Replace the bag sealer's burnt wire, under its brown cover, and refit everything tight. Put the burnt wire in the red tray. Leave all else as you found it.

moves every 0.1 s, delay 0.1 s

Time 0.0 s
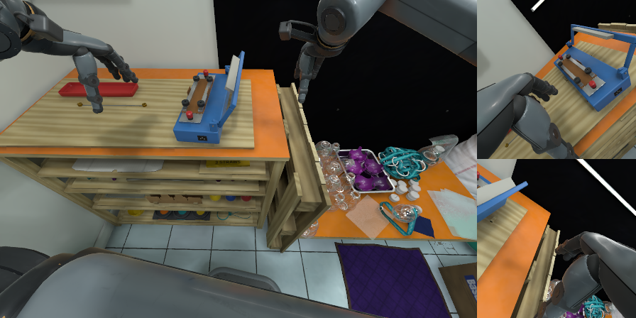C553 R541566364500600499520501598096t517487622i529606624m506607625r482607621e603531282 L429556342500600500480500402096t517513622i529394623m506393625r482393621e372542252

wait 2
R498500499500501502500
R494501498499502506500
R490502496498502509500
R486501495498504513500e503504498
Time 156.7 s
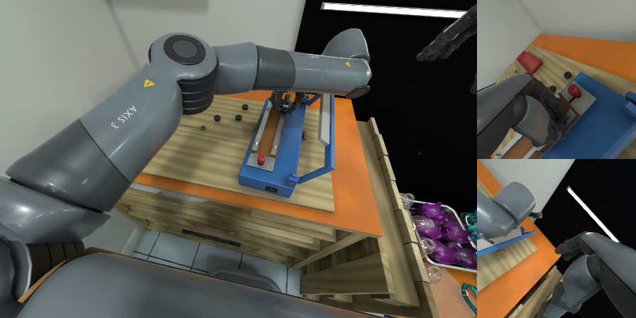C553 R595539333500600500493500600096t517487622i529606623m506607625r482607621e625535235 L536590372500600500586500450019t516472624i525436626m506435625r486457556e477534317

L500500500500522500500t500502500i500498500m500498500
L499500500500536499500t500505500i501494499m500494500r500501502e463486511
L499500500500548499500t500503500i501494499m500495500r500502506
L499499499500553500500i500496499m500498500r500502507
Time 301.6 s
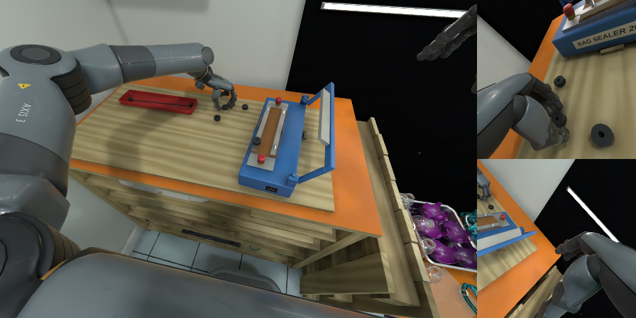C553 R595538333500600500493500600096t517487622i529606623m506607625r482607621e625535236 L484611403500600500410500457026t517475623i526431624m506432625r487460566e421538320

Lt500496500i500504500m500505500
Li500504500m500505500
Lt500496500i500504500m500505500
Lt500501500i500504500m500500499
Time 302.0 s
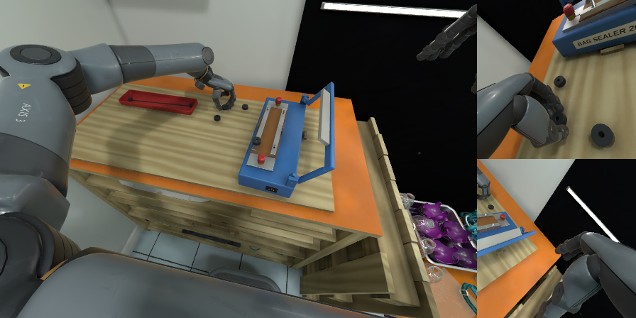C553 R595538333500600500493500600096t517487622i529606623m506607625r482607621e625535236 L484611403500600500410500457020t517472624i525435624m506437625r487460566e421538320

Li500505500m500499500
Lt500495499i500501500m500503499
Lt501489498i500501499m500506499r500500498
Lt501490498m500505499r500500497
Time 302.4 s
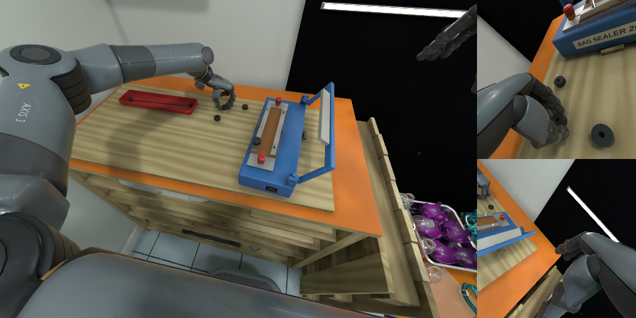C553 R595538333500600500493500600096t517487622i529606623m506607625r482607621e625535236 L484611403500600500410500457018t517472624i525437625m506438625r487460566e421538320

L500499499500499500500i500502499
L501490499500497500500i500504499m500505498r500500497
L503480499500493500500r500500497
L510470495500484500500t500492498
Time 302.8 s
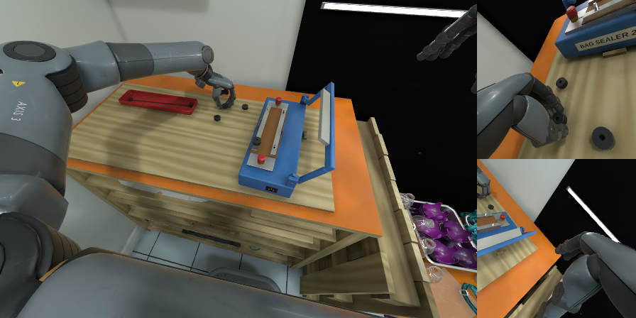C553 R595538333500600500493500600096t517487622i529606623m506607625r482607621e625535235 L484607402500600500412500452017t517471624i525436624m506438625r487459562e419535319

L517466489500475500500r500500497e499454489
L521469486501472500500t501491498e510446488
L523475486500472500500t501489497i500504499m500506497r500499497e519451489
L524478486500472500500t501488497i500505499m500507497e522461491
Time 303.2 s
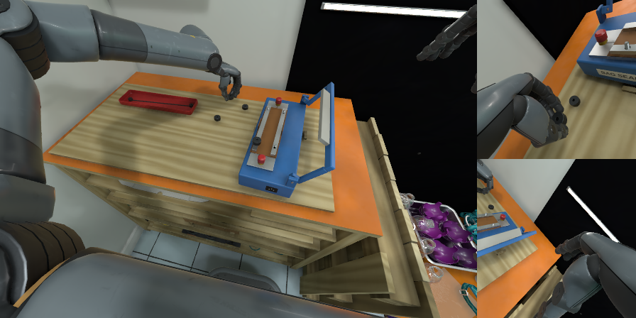C553 R595538333500600500493500600096t517487622i529606623m506607625r482607621e625535236 L493594397500600500437500422017t517471624i525437624m506438625r487459559e423514315

L525481486500470500500r500499498e516478495
L527482485500468499500r500499499e515489499
L531482483500465499500e526488500
L535482480500462499500e541485500
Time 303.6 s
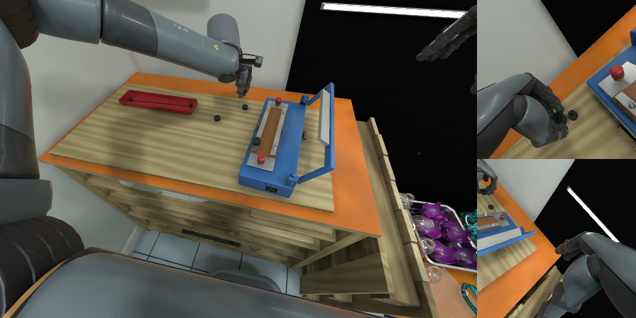C553 R595539333500600500493500600096t517487622i529606623m506607625r482607621e625535235 L503587391500600500473500404017t517471624i525437625m506438625r487458557e429508313

L538484478500460500500e551487499
L539486478500459500500e558493498
L539491478500459500500e563501497
L539496478499459500500e565510496
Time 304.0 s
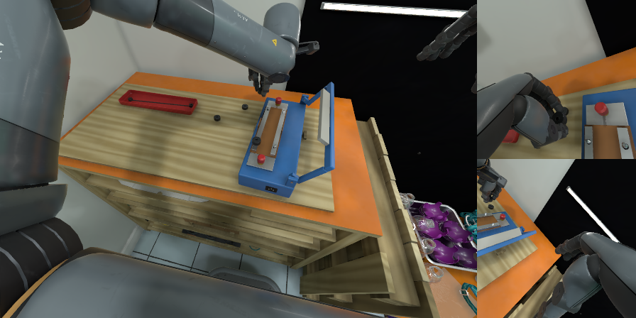C553 R595538333500600500493500600096t517487622i529606623m506607625r482607621e625535236 L521579381500600501540500408017t517471624i525437625m506438625r487458557e456503312

L536505478499462500500e562519495
L532513480499465500500e557528494
L523518485499473500500e542529494
L512519492500484500500
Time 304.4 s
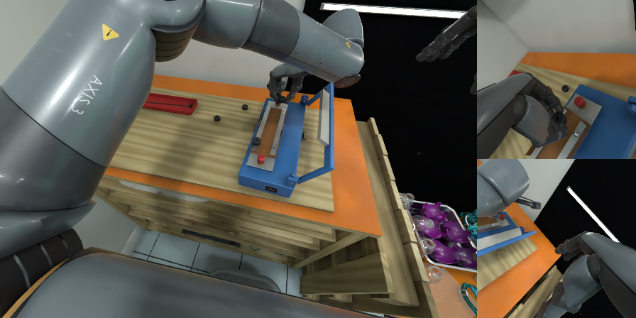C553 R595539333500600500493500600096t517487622i529606623m506607625r482607621e625535235 L534584373500600500580500440017t517471624i525437625m506438625r487458557e479514310

L503513497500492500500
hold
hold
L500500500
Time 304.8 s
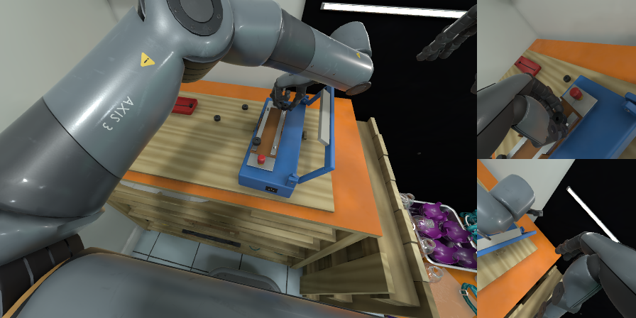C553 R595539333500600500493500600096t517487622i529606623m506607625r482607621e625535235 L535587372500600500584500446017t517471624i525437625m506438625r487458557e483517310

hold
Lt501483495i499508497m500509496
L500501500
Lt501482494i499509497m500510496
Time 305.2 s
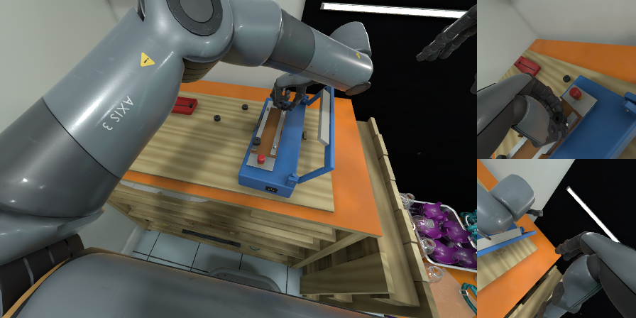C553 R595539333500600500493500600096t517487622i529606623m506607625r482607621e625535235 L535587373500600500584500446016t517471623i525437624m506438624r487458557e482517310

L500502499
L500504500
L500505500
L500505500
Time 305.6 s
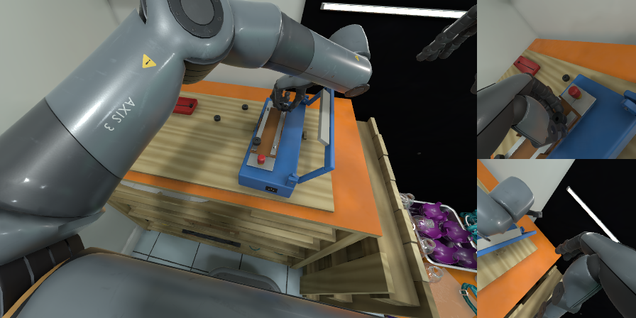C553 R595539333500600500493500600096t517487622i529606623m506607625r482607621e625535236 L536589373500600500584500446016t516470623i525437624m506438625r487458557e482518310

L499506500
L499505500
hold
hold
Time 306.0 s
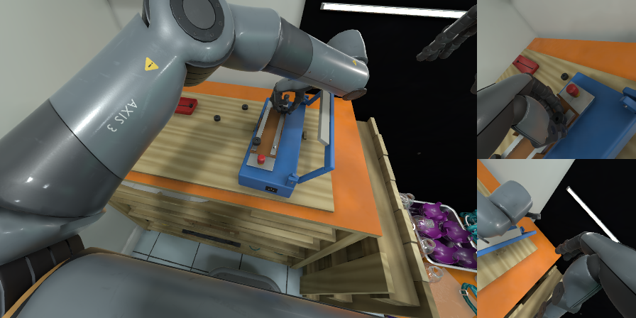C553 R595539333500600500493500600096t517487622i529606623m506607625r482607621e625535236 L535591373500600500584500446016t516471623i525437624m506439624r487458557e483519311

L500501500500519500500
L500500500500539500500t503476492i499511497m500513495e467471504
L499500500500549499500t504475491m500513494
L499500500500552499500t504474491i499512496e454477505
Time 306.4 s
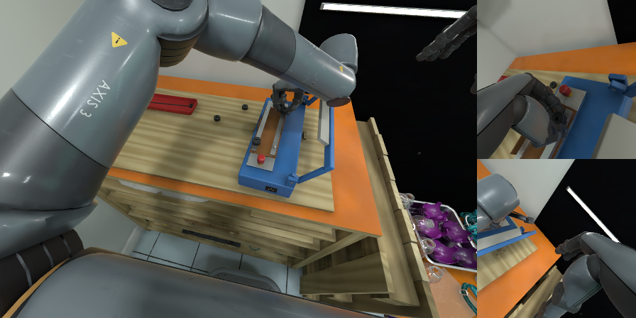C553 R595539333500600500493500600096t517487622i529606623m506607625r482607621e625535236 L535591373500600500549500413016t517471623i525438624m506439624r487458557e471510312

L499500500500553500500r500499499
L500500500499554500500e452493506
L500500500499554500500
L499500499500553499500e462505506
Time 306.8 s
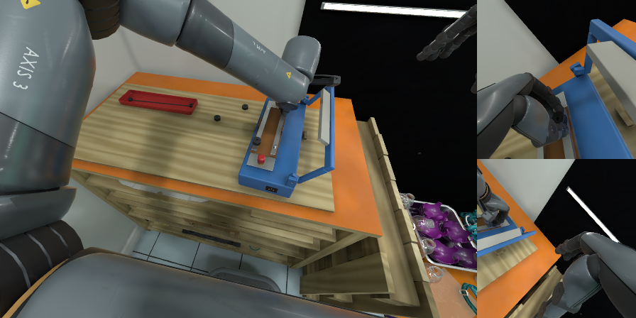C553 R595538333500600500493500600096t517487622i529606623m506607625r482607621e625535236 L535591372500600499480499402015t518470623i525437624m506440624r486457556e456506314

L499500500500546499500
L500500500500538499500
L500500500500534499500
L500500499500534500500t501475491e481535514
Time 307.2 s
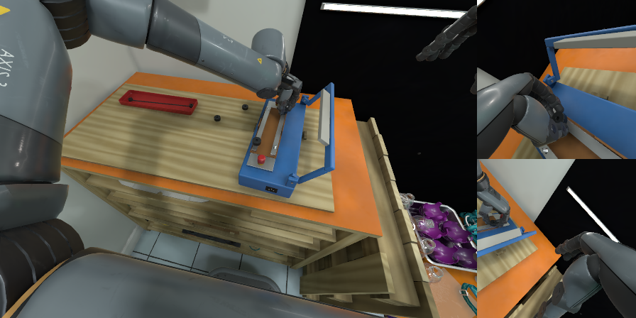C553 R595539333500600500493500600096t517487622i529606623m506607625r482607621e625535235 L535591372501600500421500439015t518470623i525437625m506440624r486457556e441511317

L500500500500535500500e481550517
L500500500500535500500e490554515
L500499500500540501500e505557513
L500499500500545501500e522550509
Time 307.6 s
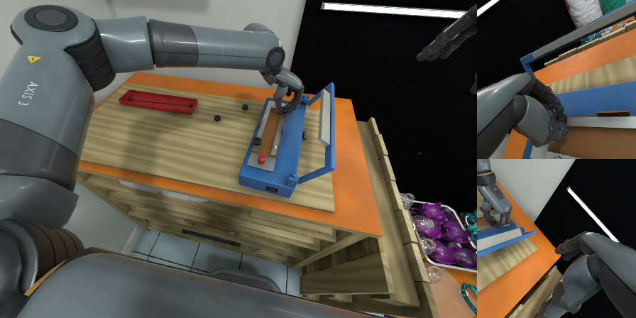C553 R595539333500600500493500600096t517487622i529606623m506607625r482607621e625535235 L535590372500600500402500482015t518470623i525437624m506439624r486457556e436528322

L500500501500547500500
L500499501500547500500
L500499500500537500500
L500500499501518500500
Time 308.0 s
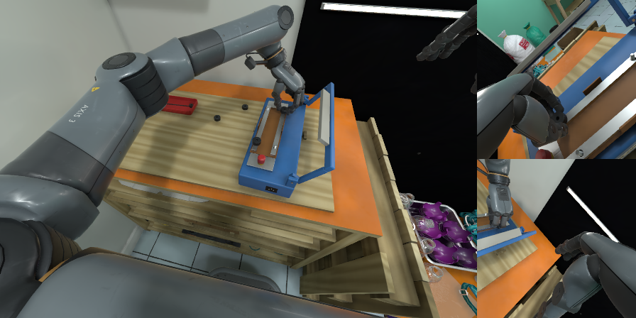C553 R595539333500600500493500600096t517487622i529606623m506607625r482607621e625535235 L535590372500600499415501553015t518470623i525437624m506440624r486457556e457543324

L500499499501504500500
hold
hold
Lt501487496i500507498m500506498
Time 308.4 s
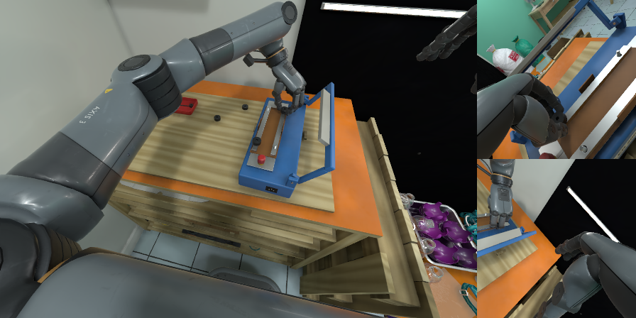C553 R595539333500600500493500600096t517487622i529606623m506607625r482607621e625535235 L535590372501600499417501556015t517470623i525437624m506439624r486457556e458543324

L500498499501499501500t501500500i500500501m500501500
L500498499501498501500t500501500i500499500m500499500
L499498500501495501500t500501500i500498500m500498500
L499499500501481501500t500501499i500498499m500498499e472494503
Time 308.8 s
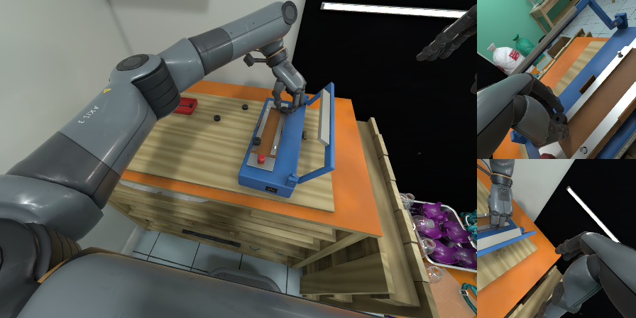C553 R595539333500600500493500600096t517487622i529606623m506607625r482607621e625535235 L535590372500600499415501553020t517472624i525435625m506437625r486457556e456543324

L500499500501465500500t500502500i500497500m500498500
L499499499501456500500t500503500i500497500m500495500r500502504
L500499499501453500500t500502500r500501505e461470495
L502499499500457499500r500501505e480451491
